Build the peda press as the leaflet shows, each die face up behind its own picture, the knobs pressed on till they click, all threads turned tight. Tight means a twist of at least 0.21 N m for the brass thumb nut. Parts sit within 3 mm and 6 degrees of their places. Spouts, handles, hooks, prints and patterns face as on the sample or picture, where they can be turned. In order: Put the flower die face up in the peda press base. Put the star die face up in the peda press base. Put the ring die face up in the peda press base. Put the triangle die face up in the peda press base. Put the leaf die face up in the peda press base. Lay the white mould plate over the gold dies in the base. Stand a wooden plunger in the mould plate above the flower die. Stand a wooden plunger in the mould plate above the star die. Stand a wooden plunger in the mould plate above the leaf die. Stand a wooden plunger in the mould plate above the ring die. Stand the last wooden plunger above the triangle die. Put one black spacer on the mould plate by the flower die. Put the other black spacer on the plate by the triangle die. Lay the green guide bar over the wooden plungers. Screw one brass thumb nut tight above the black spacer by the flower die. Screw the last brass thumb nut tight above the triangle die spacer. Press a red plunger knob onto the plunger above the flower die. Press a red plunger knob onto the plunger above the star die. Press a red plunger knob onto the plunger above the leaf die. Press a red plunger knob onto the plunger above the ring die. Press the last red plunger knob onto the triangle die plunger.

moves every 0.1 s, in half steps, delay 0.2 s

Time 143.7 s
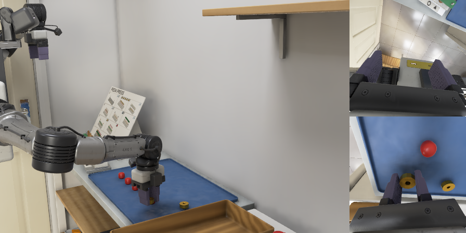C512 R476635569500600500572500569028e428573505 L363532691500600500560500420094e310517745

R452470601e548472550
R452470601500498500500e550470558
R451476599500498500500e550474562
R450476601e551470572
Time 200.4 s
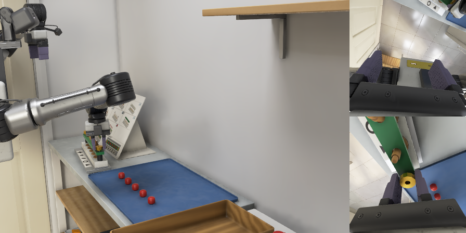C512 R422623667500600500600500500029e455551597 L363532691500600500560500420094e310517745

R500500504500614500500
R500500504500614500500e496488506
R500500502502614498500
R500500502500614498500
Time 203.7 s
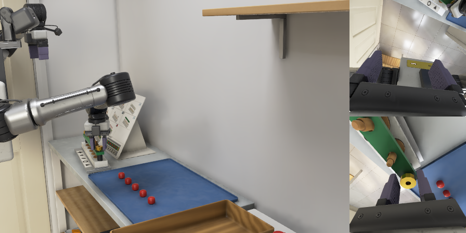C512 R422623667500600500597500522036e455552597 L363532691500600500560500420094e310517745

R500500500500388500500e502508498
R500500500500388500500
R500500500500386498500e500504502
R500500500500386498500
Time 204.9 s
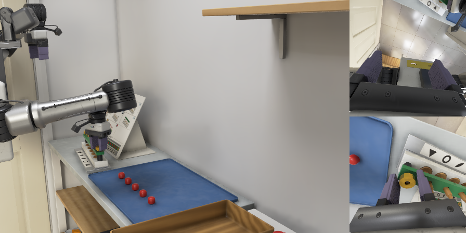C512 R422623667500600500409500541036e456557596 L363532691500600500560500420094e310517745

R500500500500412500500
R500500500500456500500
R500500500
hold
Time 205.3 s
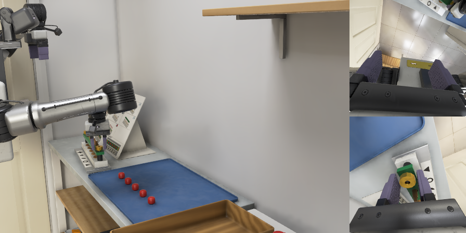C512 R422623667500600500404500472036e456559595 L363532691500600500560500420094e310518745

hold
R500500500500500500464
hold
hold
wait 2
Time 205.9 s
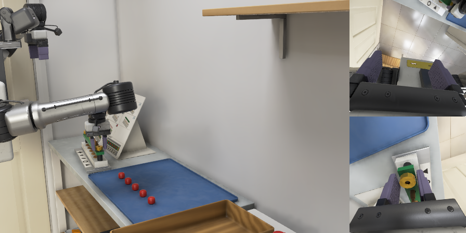C512 R422623667500600500405500470031e456559595 L363532691500600500560500420094e310518745

hold
R500500500500526500500e498492504
R500500500500570500500
R500500500500600500500
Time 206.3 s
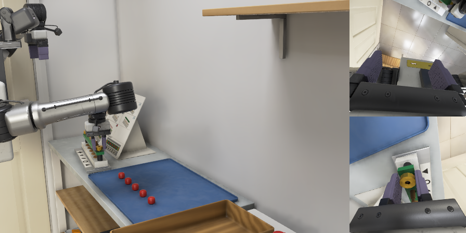C512 R422623667500600500404500472029e456558596 L363532691500600500560500420094e310517745

R500500500500610500500e498494504
R500500500500614500500
R498500500500614500500
R498500500500614500500e498492502
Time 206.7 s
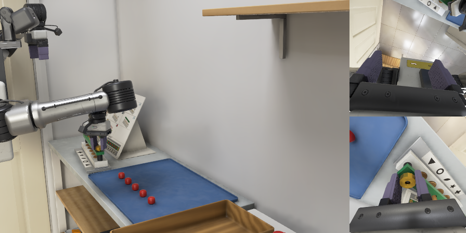C512 R422623667500600500409500542029e456557596 L363532691500600500560500420094e310517745

R498500500500614500500
R498500502500614500500
R498500502500614500500e498490504
R498500502500612500500
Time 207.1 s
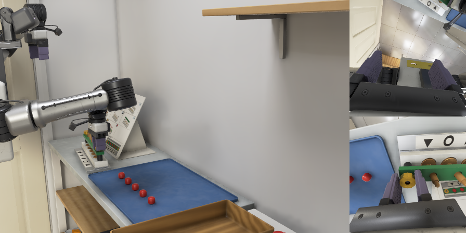C512 R422623667500600500471500596029e456556596 L363532691500600500560500420094e310518745

R498500502500612500500
R498500502500614500500e498490502
R498500502500614500500
R498500502500614500500
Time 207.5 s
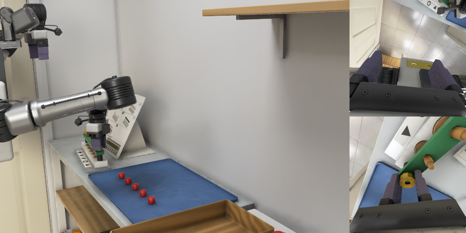C512 R422623667500600500551500586029e455554596 L363532691500600500560500420094e310517745

R498500504502614500500e498490502
R498500504502614500500
R500500504500614500500e496486506
R500500504500614500500
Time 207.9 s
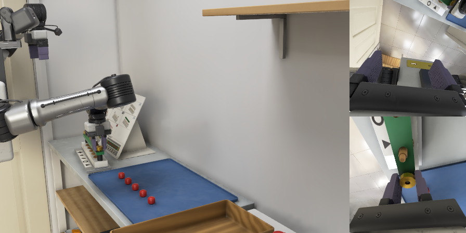C512 R422623667500600500598500520029e455552597 L363532691500600500560500420094e310517745

R500500504502614500500
R500500504502614500500e496488504
R500500504500612500500
R500500502500612500500
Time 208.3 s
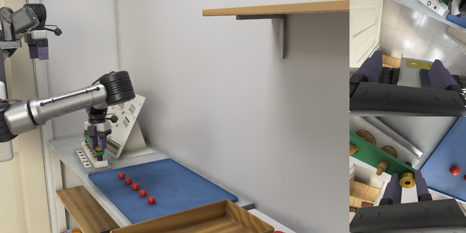C512 R422624667500600500581500441029e454550597 L363532691500600500560500420094e310517745

R500500502500614498500e496488506
R500500502500614498500
R500500502500614500500e496486504
R500500502500614500500
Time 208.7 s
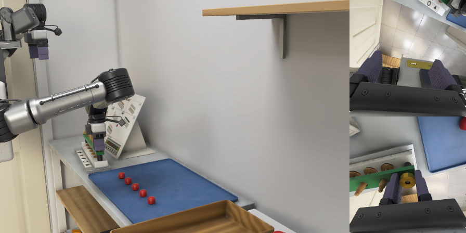C512 R422624667500600500511500401029e453548598 L363532691500600500560500420094e310517745

R500500502500614500500e496484502
R500500502500588500500
R500500500500544500500
hold
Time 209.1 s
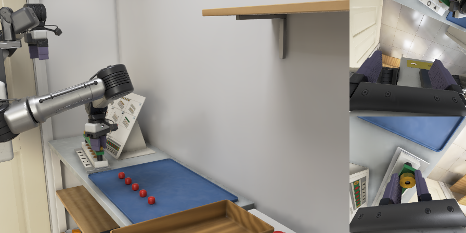C512 R422624667500600500435500424029e452545599 L363532691500600500560500420094e310517745

R500500500500502500500
hold
hold
R500500500500500500510
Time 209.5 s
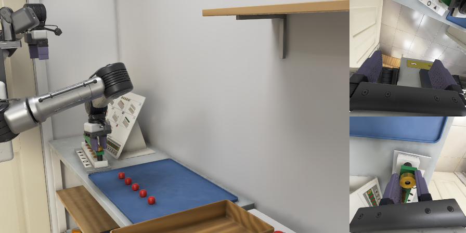C512 R422624667500600500427500432029e452545599 L363532691500600500560500420094e310517745

R500500500500500500507
hold
hold
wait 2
R500500500500474500500
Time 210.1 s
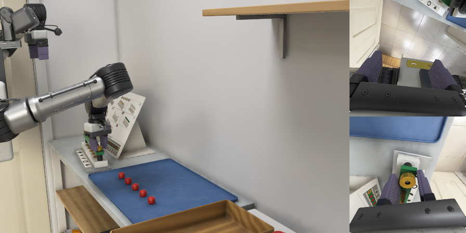C512 R422624667500600500427500432036e452545599 L363532691500600500560500420094e310517745

R500500500500430500500
R500500500500400500500e504510496
R500500500500388500500
R500500502500386500500e504510496
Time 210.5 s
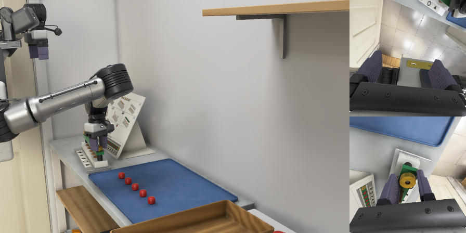C512 R422624667500600500453500412036e453546598 L363532691500600500560500420094e310517745

R500502500500386500500
R502500500500386500500e502508498
R500500500500388500500
R500500500500388500500
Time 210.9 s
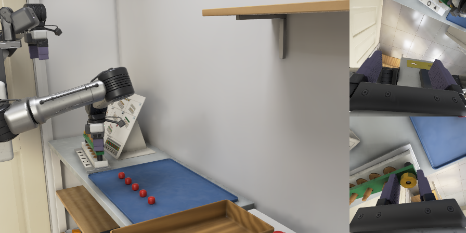C512 R422624667500600500534500406036e454549598 L363532691500600500560500420094e310517745

R500500500500386500500e502510498
R500500500500386500500
R500500500500386500500
R500500500500386500500e502508498
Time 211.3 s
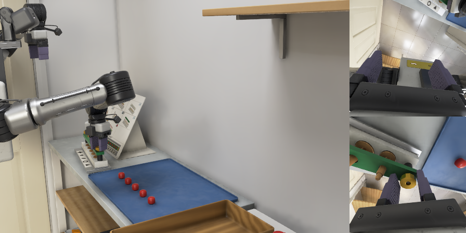C512 R422624667500600500592500462036e454551597 L363532691500600500560500420094e310518745

R500500500500386500500
R500500500500388500500
R500500500500386498500e502506498
R500500500500386498500
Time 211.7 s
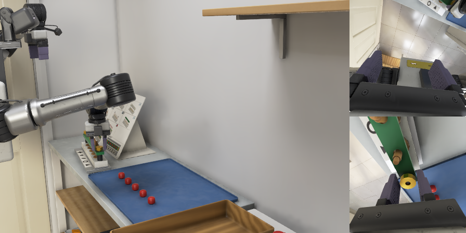C512 R422624667500600500591500542036e455554596 L363532691500600500560500420094e310517745

R500500500500386500500
R500500500500386500500e502506496
R500500500500386500500
R500500500500388500500
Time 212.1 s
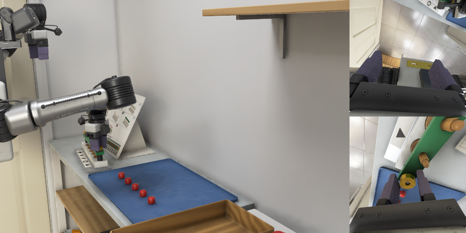C512 R422624667500600500529500596036e455555596 L363532691500600500560500420094e310517745

R500500500500388500500e500502500
R500500500500386500500
R500500500500386500500
R500500500500386500500e502508498
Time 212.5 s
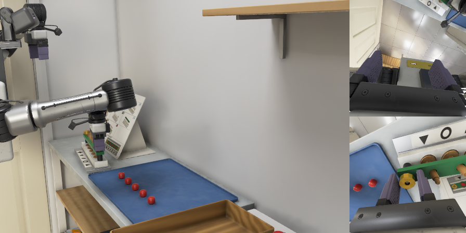C512 R422624667500600500449500586036e456556596 L363532691500600500560500420094e310517745

R500500500500386498500
R500500500500386500500e500502500
R500502500500386500500
R500500500500412500500
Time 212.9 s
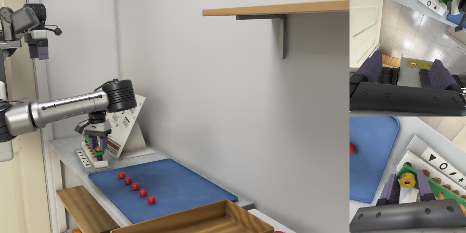C512 R422624667500600500402500520036e456558596 L363532691500600500560500420094e310517745

R500500500500456500500
hold
hold
hold
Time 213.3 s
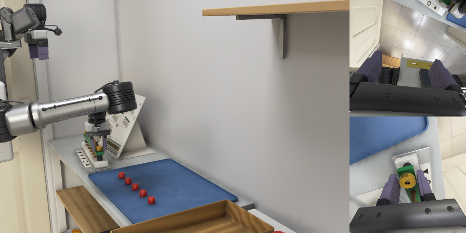C512 R422624667500600500405500470036e456559596 L363532691500600500560500420094e310517745

R500500500500500500464
hold
hold
hold
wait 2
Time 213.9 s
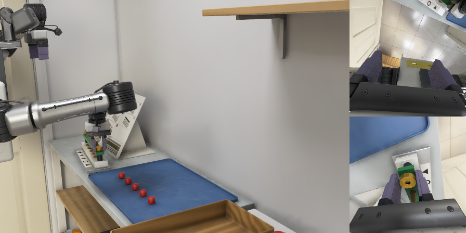C512 R422624667500600500405500470028e456559596 L363532691500600500560500420094e310517745

R500500500500526500500
R500500500500570500500e498492504
R500500500500602500500
R500500500500612500500
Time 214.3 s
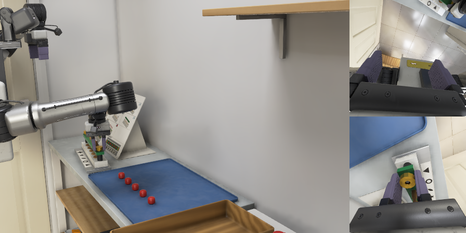C512 R422624667500600500400500493028e456558596 L363532691500600500560500420094e310517745

R498500500500614500500e498494504
R498500500500614500500
R498500500500612500500e498490502
R498500500500612500500
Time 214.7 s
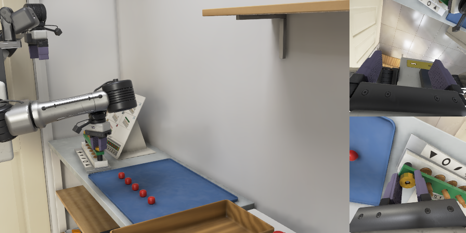C512 R422624667500600500427500568028e456557596 L363532691500600500560500420094e310517745

R498500500500614500500
R498500502500614500500e498490504
R498500502500614500500
R498500502502612500500
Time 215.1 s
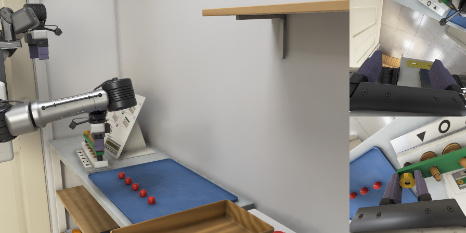C512 R422624667500600500501500600028e456555596 L363532691500600500560500420094e310517745

R498500502502612500500e498492502
R498500502500614500500
R498500504500614500500
R498500504502614500500e496490506
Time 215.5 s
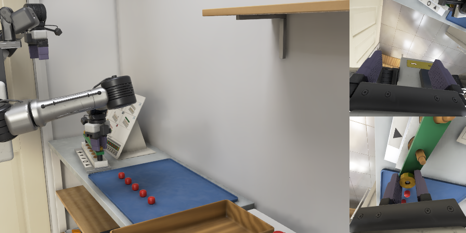C512 R422624667500600500574500567028e455554596 L363532691500600500560500420094e310517745

R498500504502614500500
R498500504500614500500
R500500504500614500500e496488506
R500500504500614498500
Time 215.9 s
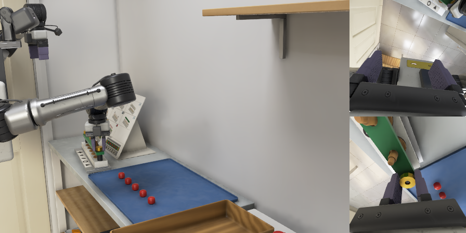C512 R422624667500600500599500490028e455552597 L363532691500600500560500420094e310517745

R500500504500614498500
R500500504500614498500e498492504
R500500504500614498500e496486506
R502500502500614500500
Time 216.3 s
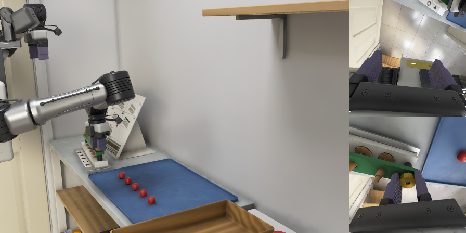C512 R422624667500600500559500419028e454550597 L363532691500600500560500420094e310517745

R502500502500614500500e496486504
R502500502500614500500
R502500502500614500500
R502500502500614500500e494484506
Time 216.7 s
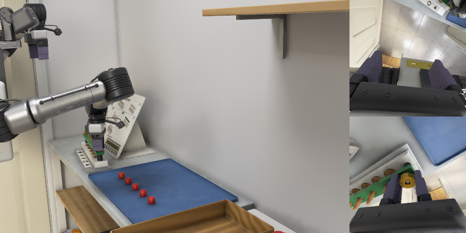C512 R422624667500600500480500402028e453548598 L363532691500600500560500420094e310517745

R502500500500588500500
R500500500500544500500
hold
R500500500500502500500
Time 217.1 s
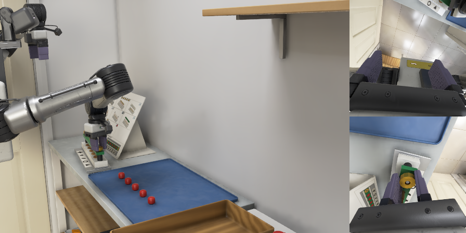C512 R422624667500600500428500431028e453545599 L363532691500600500560500420094e310517745

hold
hold
R500500500500500500510
R500500500500500500508
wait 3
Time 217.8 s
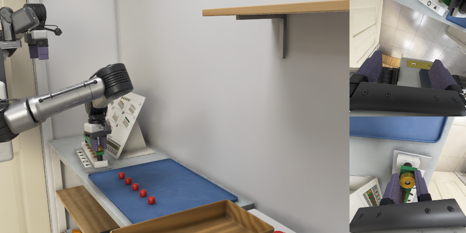C512 R422624667500600500427500432028e453545599 L363532691500600500560500420094e310517745

hold
R500500500500476500500
R500500500500432500500
R500500500500400500500e504510496
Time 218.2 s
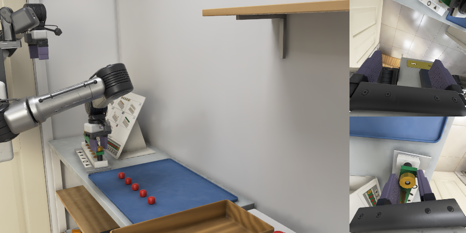C512 R422624667500600500428500430036e453546599 L363532691500600500560500420094e310517745

R502500500500390498500
R502500500500388498500
R500500500500388500500e502512500
R500500500498388500500
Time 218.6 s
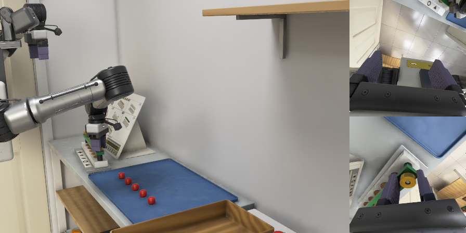C512 R422624668500600500491500400036e454548598 L363532691500600500560500420094e310517745

R500500500500388500500
R500500500500388500500e502508498
R500500500500388500500
R500500500500388500500
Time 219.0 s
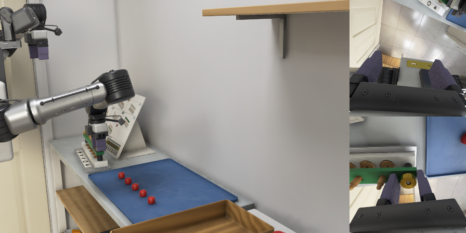C512 R422624667500600500567500426036e454551597 L363532691500600500560500420094e310517745

R500502500500388500500e502510498
R500500500500390500500
R500500500500390500500
R500500500500388500500e502506498
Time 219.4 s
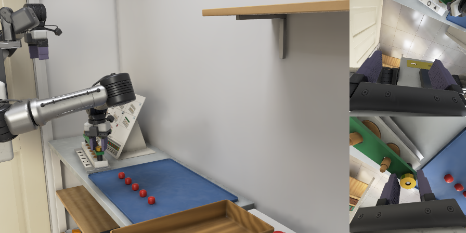C512 R422624667500600500600500499036e455553597 L363532691500600500560500420094e310518745

R500500500500388498500
R500500500500388498500
R500500500500388500500e500506502
R500500500500388500500
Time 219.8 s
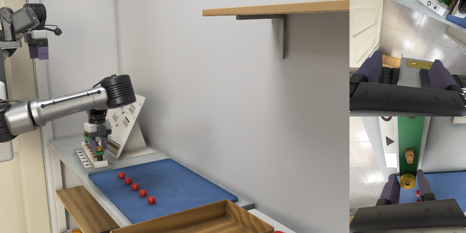C512 R422624667500600500569499572036e455555596 L363532691500600500560500420094e310517745

R500500500500390500500
R500500500500388500500e500506502
R500500500500388500500
R500500500500388500500
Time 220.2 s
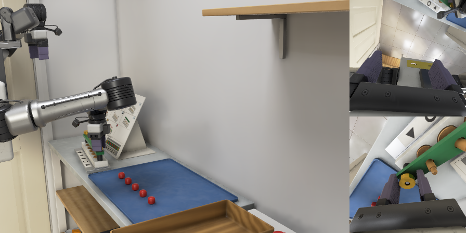C512 R422624667500600500495500600036e456556596 L363532691500600500560500420094e310517745

R500500500500388500500e500506502
R500500500500388500500
R500500500500388500500
R500500500500388500500e502504496
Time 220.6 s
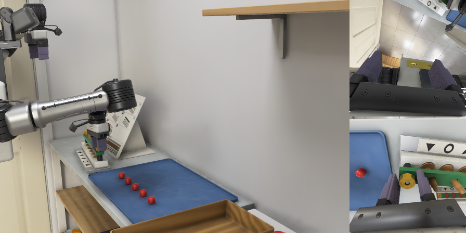C512 R422624667500600500423500564036e456557596 L363532691500600500560500420094e310517745

R500500500500388500500
R500500500500414500500
R500500500500456500500
hold
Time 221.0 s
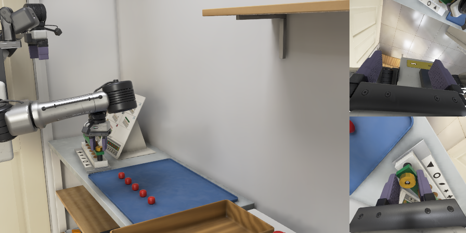C512 R422624667500600500401500490036e456559596 L363532691500600500560500420094e310517745

R500500500
hold
R500500500500500500464
hold
hold
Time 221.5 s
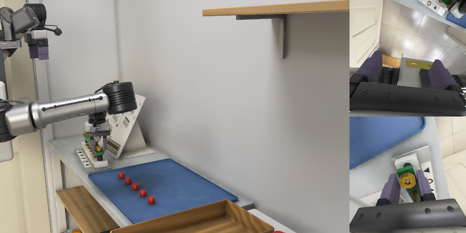C512 R422624667500600500402500479036e456559596 L363532691500600500560500420094e310517745

hold
hold
hold
R500500500500524500500e500492498
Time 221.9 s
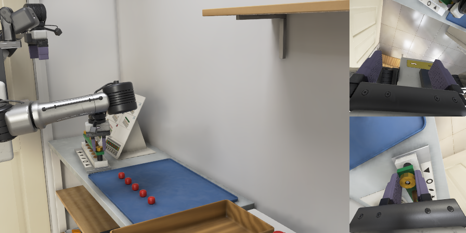C512 R422624667500600500402500479028e456559596 L363532691500600500560500420094e310517745

R500500500500568500500
R500500500500598500500
R500500500500608500500e498496504
R498500500500610500500
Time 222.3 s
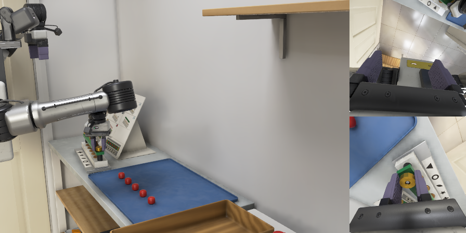C512 R422624667500600500402500520028e456558596 L363532691500600500560500420094e310517745

R498500500500610500500e498490502
R498500500500608500500
R498500500500608500500
R498500500500610500500e498494504
